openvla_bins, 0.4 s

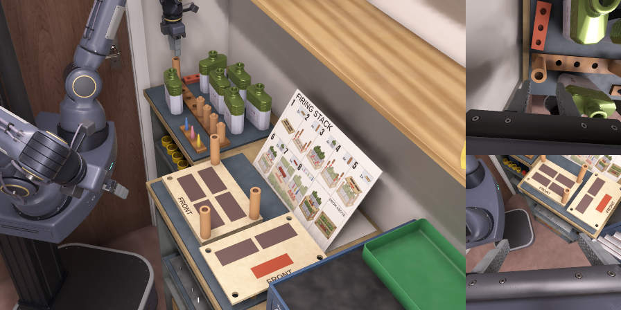R -285 64 1204, 20 28 94, 93 26 -28, 110. L -213 -390 2088, -1 74 67, 45 60 -66, 40. Base. Camera 1300, 1 -74 -67

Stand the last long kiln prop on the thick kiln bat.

128 128 128 128 128 128 255 127 134 142 129 127 128 92 128 128 128
